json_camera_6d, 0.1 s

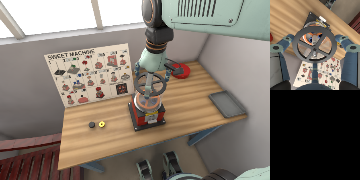R 59 -31 469, -1 62 79, -96 20 -17, 121, tips 0 -70 147, 59 33 147, -58 34 147. Base. Camera 619, 0 -62 -79
{"arm": {"position": [0.059, -0.031, 0.469], "rotation": [0.263, 0.760, -0.595, -0.965, 0.202, -0.168], "gripper": 0.121, "thumb": [0.000, -0.070, 0.147], "index": [0.059, 0.033, 0.147], "middle": [-0.058, 0.034, 0.147]}, "base": [0.000, 0.000, 0.000]}

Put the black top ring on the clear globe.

{"arm": {"position": [0.059, -0.029, 0.471], "rotation": [0.260, 0.760, -0.596, -0.966, 0.202, -0.163], "gripper": 0.106, "thumb": [0.000, -0.056, 0.149], "index": [0.041, 0.022, 0.148], "middle": [-0.041, 0.023, 0.149]}, "base": [0.000, 0.000, 0.000]}
